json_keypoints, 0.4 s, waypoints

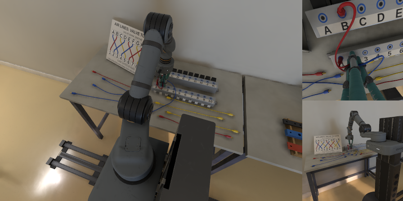R 100 -545 58, 0 0 -100, -87 -50 0, 12. Base. Camera -37 105 799, 19 -55 -82, -95 -32 0
{"arm": {"points": [100.6, -545.5, 177.7, 114.2, -537.5, 57.7, 86.7, -553.4, 57.7]}, "base": [0.0, 0.0, 0.000]}

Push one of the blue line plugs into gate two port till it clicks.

{"arm": {"points": [100.9, -547.0, 179.1, 109.4, -541.4, 59.1, 92.1, -551.4, 59.1]}}
